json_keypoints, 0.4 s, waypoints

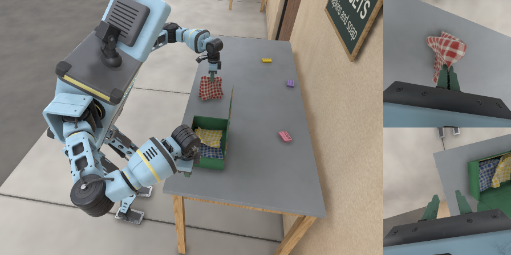R 485 -290 188, 0 18 -98, -1 98 18, 40. L 487 411 112, -1 1 -100, -10 100 1, 2. Base. Camera 601 -836 973, -13 69 -71, 98 18 0
{"right": {"points": [485.3, -311.5, 306.1, 485.0, -319.7, 182.7, 484.5, -260.3, 193.5]}, "left": {"points": [487.5, 410.6, 232.5, 485.8, 422.5, 112.6, 487.9, 400.3, 112.4]}, "base": [0.0, 0.0, 0.000]}

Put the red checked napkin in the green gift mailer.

{"right": {"points": [485.3, -311.6, 306.3, 484.9, -319.8, 182.8, 484.5, -260.4, 193.7]}, "left": {"points": [488.4, 406.0, 242.0, 486.9, 416.8, 122.1, 488.6, 396.9, 122.0]}, "base": [0.0, -0.1, 0.000]}
